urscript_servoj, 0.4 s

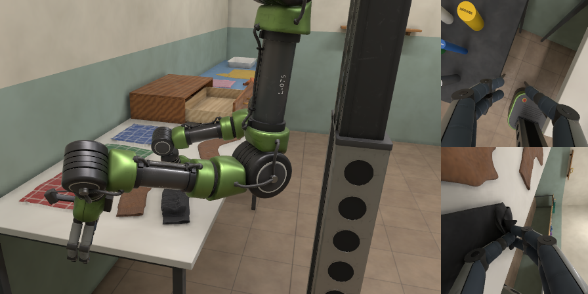R joints -15 3 74 -14 -94 139, 362 -257 40, -48 -74 -47, -26 -40 88, 0, tips 0 -7 145, 12 3 147, -12 3 147. L joints 36 -4 109 43 -106 77, 433 373 150, 20 6 -98, 26 -97 0, 34, tips 0 26 145, 12 -25 147, -12 -25 147. Torso joints 751. Base. Camera 21 938 642, 20 -91 -37, -97 -23 3
servoj([-0.2659, 0.0528, 1.2937, -0.2520, -1.6325, 2.4289]) # right
rq_move(255) # right
set_thumb([0.000, -0.007, 0.145]) # right
set_index([0.012, 0.003, 0.147]) # right
set_middle([-0.012, 0.003, 0.147]) # right
servoj([0.6257, -0.0620, 1.8952, 0.7516, -1.8421, 1.3366]) # left
rq_move(187) # left
set_thumb([0.000, 0.026, 0.145]) # left
set_index([0.012, -0.025, 0.147]) # left
set_middle([-0.012, -0.025, 0.147]) # left
set_torso([0.751])
set_base([0.000, 0.000, 0.0000])

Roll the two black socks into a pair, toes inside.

servoj([-0.2681, 0.0487, 1.3173, -0.2450, -1.6417, 2.4274]) # right
rq_move(239) # right
set_thumb([0.000, -0.017, 0.146]) # right
set_index([0.012, 0.016, 0.147]) # right
set_middle([-0.012, 0.016, 0.146]) # right
rq_move(186) # left
